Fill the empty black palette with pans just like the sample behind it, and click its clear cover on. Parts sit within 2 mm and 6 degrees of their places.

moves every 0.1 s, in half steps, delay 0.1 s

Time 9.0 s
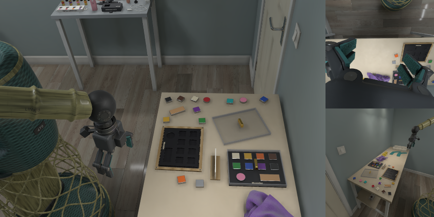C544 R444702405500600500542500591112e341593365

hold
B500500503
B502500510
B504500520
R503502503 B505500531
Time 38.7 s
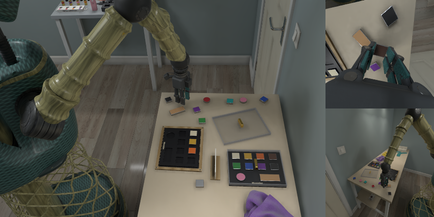C544 R498769543500600501553499585031e464613485

R509492386498484500500e506482410
R508496385500484500500e506486410
R508500385500482500500e504488408
R509500386498482500500e502492409
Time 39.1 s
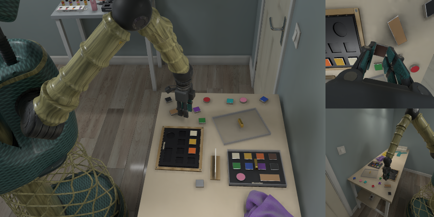C544 R500768518500600501542499591031e466609465

R509500386498484500500e500496409
R507500387498484500500e495496406
R509500386498484499500e492498403
R508502385498482499500e490502402
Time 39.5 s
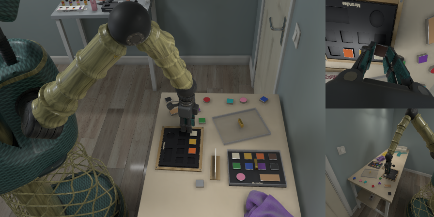C544 R502768494500600501530499595031e466608444

R509504386498482500500
R509510388498484500500
R508514393500484500500e488514410
R507516414500486500500e490516426
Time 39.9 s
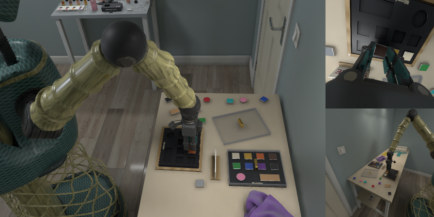C544 R504769469500600500518500598031e464609423

R505516439498490500500e497514455
R503510470e500508484
R500502494
hold
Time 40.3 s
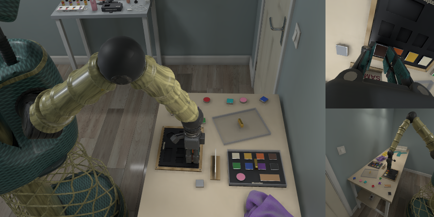C544 R505772458499600500512500599031e463612410

hold
R500508500
R502516500
R502520501
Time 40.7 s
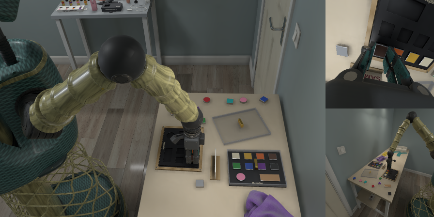C544 R505773458499600500512500599031e463613411

R500518502500500498510
R498512500500500498505
hold
hold
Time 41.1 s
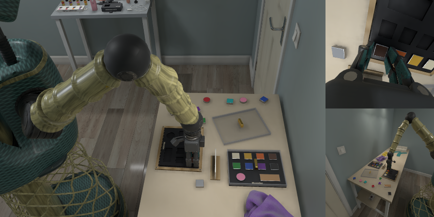C544 R505777458500600500512500599036e466614415

hold
hold
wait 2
R500498502
hold
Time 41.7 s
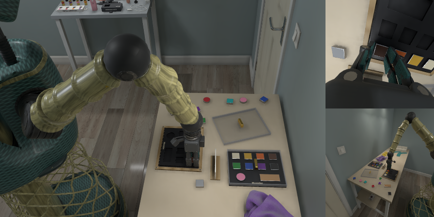C544 R505777458500600500512500599036e466614415

hold
R498498500
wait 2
R500488502
R501474506500500500503e486492479
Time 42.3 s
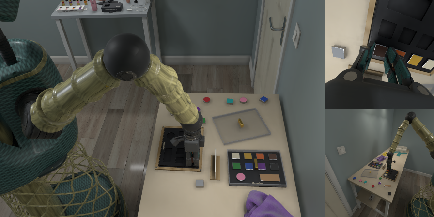C544 R505776458500600500512500599036e466614415

R506468532500498500500e492494494
R513472561500496500500
R523480591500494500500
R527488607500494500500
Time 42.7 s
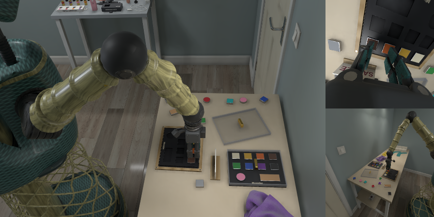C544 R507770467500600500510500599039e464612415

R528494611500494500500e531516568
R528498611e533520566
R528500613502496500500
R528504611502494500500
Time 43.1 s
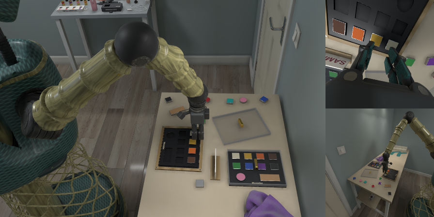C544 R513769491500600499507501600039e471615430

R526508605502494500500
R524512595502494500500
R518516572e522528548
R512516549502496500500
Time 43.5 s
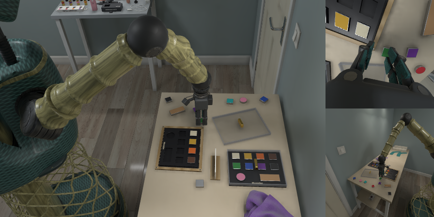C544 R518771513500600500502500600039e477620446

R506508523
hold
R500498500
hold
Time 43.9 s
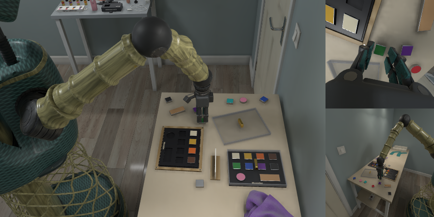C544 R519773517500600500501500600039e479623451

R500502500
R500512500
R498522500
R498524500
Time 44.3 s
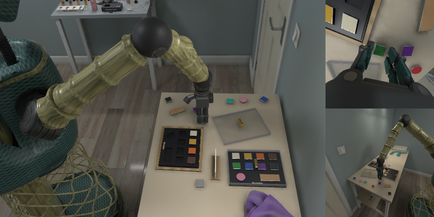C544 R519775517500600500501500600039e479624451

R500520500
hold
hold
R498498500500500500488
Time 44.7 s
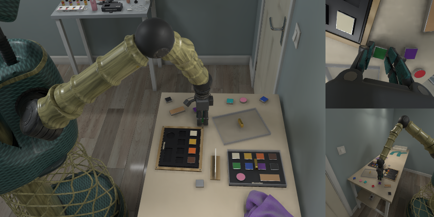C544 R519778517500600500501500600039e481626453

R498500500
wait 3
R500500500500500500495
hold
hold
R500486500
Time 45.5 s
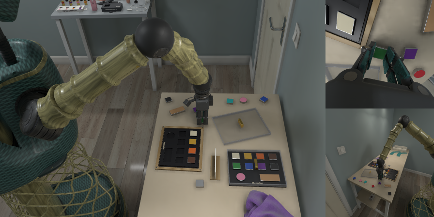C544 R519778517500600500501500600031e481626453

R497472497
R480458484500504500500e478468477
R457454469498506500500e466454469
R434462450500508500500e457446467
